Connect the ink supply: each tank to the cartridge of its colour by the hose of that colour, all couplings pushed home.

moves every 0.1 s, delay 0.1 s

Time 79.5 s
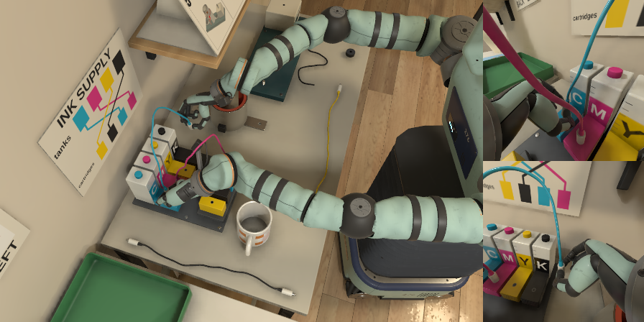C560 R468710402472580447412500548002t514529591i515550592m506537556e562673457 L454720359451577542566501576003t515472591i515452592m506463556e560681328

hold
Lt500497499m500500501
hold
R503498499
hold
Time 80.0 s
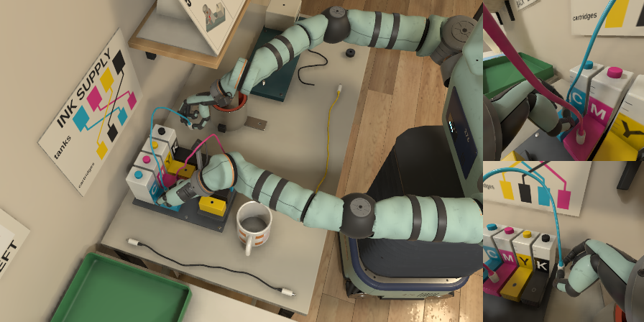C560 R468710401472580447412500548002t514529591i515550592m506537556e562673457 L454720360451577542566501576003t514473591i515452592m506463557e560681329

hold
L504499498
L505500496
L504500497
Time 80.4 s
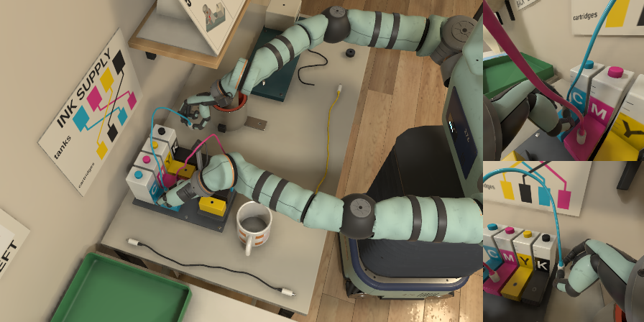C560 R468710401472580447412500548002t514529591i515550592m506537556e562673457 L455720359451577542566501576003t514473591i515452592m506463557e560681327

L503499498
L504500499
L504501499
L503501499
